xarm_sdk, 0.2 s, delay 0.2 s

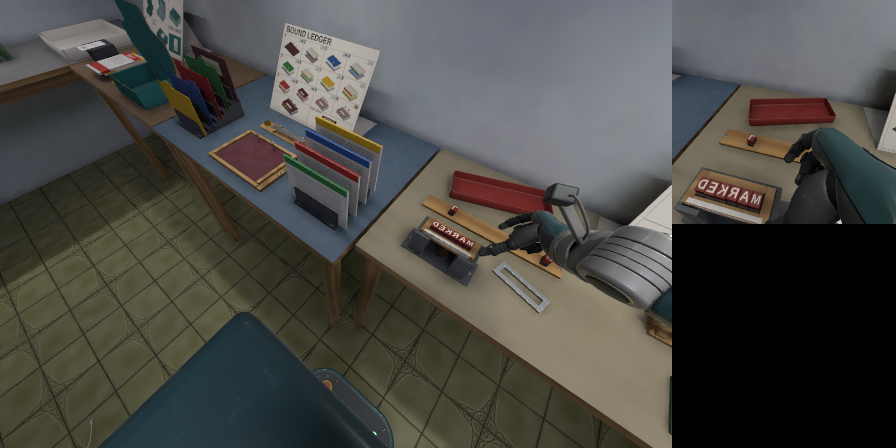R 526 -33 143, 0 51 -86, 99 -9 -5, 52, tips 15 -1 125, 15 88 123, 6 44 74, -10 40 66, -21 39 60. Base. Camera 110 44 563, 46 38 -81, 63 -77 0
arm.set_servo_cartesian([526.4, -32.9, 142.8, -176.6, -30.5, 83.0])
arm.set_gripper_position(461)
arm.move_thumb(15.1, -1.1, 124.9)
arm.move_index(15.3, 88.1, 123.2)
arm.move_middle(6.4, 43.9, 74.0)
arm.move_ring(-9.7, 40.3, 65.7)
arm.move_little(-21.4, 39.1, 59.5)
base.move(0.0, 0.0, 0.0)

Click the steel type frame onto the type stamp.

arm.set_servo_cartesian([543.6, -114.1, 103.7, -178.4, -16.4, 75.9])
arm.set_gripper_position(334)
arm.move_thumb(15.2, 9.1, 115.7)
arm.move_index(15.3, 81.1, 111.6)
arm.move_middle(6.5, 44.0, 74.1)
arm.move_ring(-9.7, 40.3, 65.8)
arm.move_little(-20.9, 38.7, 59.1)
